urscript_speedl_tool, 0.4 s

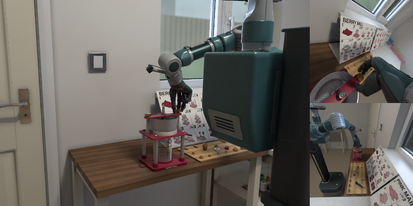R 99 221 1092, 0 100 0, 54 0 84, 32, tips 15 23 124, 24 71 126, 6 71 125, -10 40 61, -22 39 56. Base. Camera 445, 0 18 98, 100 -2 0

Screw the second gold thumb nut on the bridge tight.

speedl(in_tool([-0.005, 0.001, -0.002, 0.01, 0.01, -1.89]), a=5)
rq_move(169)
set_thumb([0.000, 0.000, 0.000])
set_index([-0.002, 0.000, 0.000])
set_middle([0.000, 0.000, 0.000])
set_ring([0.000, 0.002, 0.004])
set_little([0.000, -0.001, 0.006])
set_base([0.000, 0.000, 0.000])
